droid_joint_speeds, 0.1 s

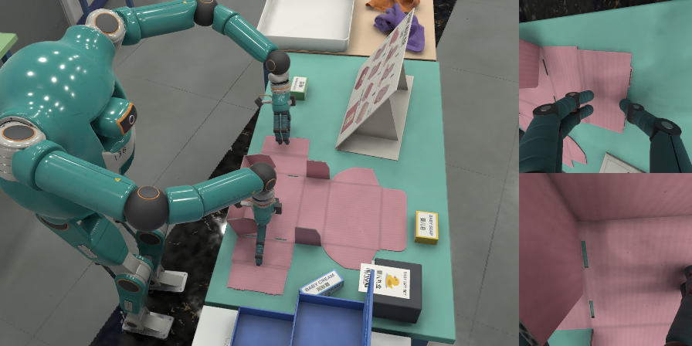R joints 90 36 -89 70 91 -70 -38, 547 -107 -4, 0 1 -100, 0 100 1, 126, tips 0 -102 125, 12 103 128, -12 103 128. L joints 70 64 -67 84 99 -59 -63, 544 238 29, 13 -37 -92, 5 93 -37, 36, tips 0 28 146, 12 -24 146, -12 -25 147. Torso joints 466. Base. Camera 750 -878 1139, -17 64 -75, 98 19 -6

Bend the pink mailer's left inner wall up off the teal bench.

[0.00, 0.00, 0.00, 0.01, 0.00, 0.00, 0.01, 0.00, 0.000, 0.000, 0.000, 0.000, 0.000, 0.000, 0.000, 0.000, 0.000, 0.03, 0.03, 0.02, 0.06, 0.00, -0.03, 0.05, 0.83, 0.000, -0.009, -0.005, 0.000, 0.000, 0.000, 0.000, 0.000, 0.000, 0.000, 0.000, 0.000, 0.00]
